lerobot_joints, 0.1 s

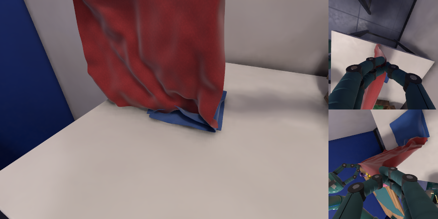R joints 124 56 -101 108 144 -33 162, 410 64 265, 1 71 -71, -34 -66 -66, 0, tips 0 3 142, 12 0 146, -12 3 148. L joints 74 84 -40 112 102 -101 -117, 412 311 232, 10 -5 -99, 96 25 8, 0, tips 0 6 146, 12 -5 147, -12 -4 148. Torso joints 481. Base. Head 26 35. Camera 187 38 193, 73 36 -58, 44 -90 0
{"right_j1.pos": 124.3, "right_j2.pos": 56.0, "right_j3.pos": -101.0, "right_j4.pos": 108.2, "right_j5.pos": 143.9, "right_j6.pos": -33.4, "right_j7.pos": 161.8, "right_grip.pos": 0, "right_thumb_x.pos": 0.0, "right_thumb_y.pos": 2.9, "right_thumb_z.pos": 142.0, "right_index_x.pos": 11.5, "right_index_y.pos": -0.3, "right_index_z.pos": 145.7, "right_middle_x.pos": -11.5, "right_middle_y.pos": 3.1, "right_middle_z.pos": 147.7, "left_j1.pos": 73.7, "left_j2.pos": 83.7, "left_j3.pos": -39.7, "left_j4.pos": 112.2, "left_j5.pos": 101.7, "left_j6.pos": -100.8, "left_j7.pos": -116.8, "left_grip.pos": 0, "left_thumb_x.pos": 0.0, "left_thumb_y.pos": 5.8, "left_thumb_z.pos": 145.8, "left_index_x.pos": 11.5, "left_index_y.pos": -5.1, "left_index_z.pos": 146.8, "left_middle_x.pos": -11.5, "left_middle_y.pos": -3.8, "left_middle_z.pos": 147.5, "t1.pos": 481.4, "forward.pos": 0.0, "left.pos": 0.0, "turn_left.pos": 0.0, "pan.pos": 25.8, "tilt.pos": 35.4}

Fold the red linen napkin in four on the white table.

{"right_j1.pos": 122.6, "right_j2.pos": 55.2, "right_j3.pos": -100.4, "right_j4.pos": 105.8, "right_j5.pos": 143.9, "right_j6.pos": -34.3, "right_j7.pos": 160.2, "right_grip.pos": 0, "right_thumb_x.pos": 0.0, "right_thumb_y.pos": 19.2, "right_thumb_z.pos": 131.7, "right_index_x.pos": 11.5, "right_index_y.pos": -16.3, "right_index_z.pos": 136.3, "right_middle_x.pos": -11.5, "right_middle_y.pos": -17.4, "right_middle_z.pos": 136.1, "left_j1.pos": 73.6, "left_j2.pos": 82.0, "left_j3.pos": -40.5, "left_j4.pos": 110.2, "left_j5.pos": 99.8, "left_j6.pos": -100.6, "left_j7.pos": -117.8, "left_grip.pos": 0, "left_thumb_x.pos": 0.0, "left_thumb_y.pos": -6.3, "left_thumb_z.pos": 139.7, "left_index_x.pos": 11.5, "left_index_y.pos": 4.0, "left_index_z.pos": 142.7, "left_middle_x.pos": -11.5, "left_middle_y.pos": 7.2, "left_middle_z.pos": 142.5, "t1.pos": 481.4, "forward.pos": -0.1, "left.pos": 0.0, "turn_left.pos": 0.0, "pan.pos": 25.8, "tilt.pos": 35.4}
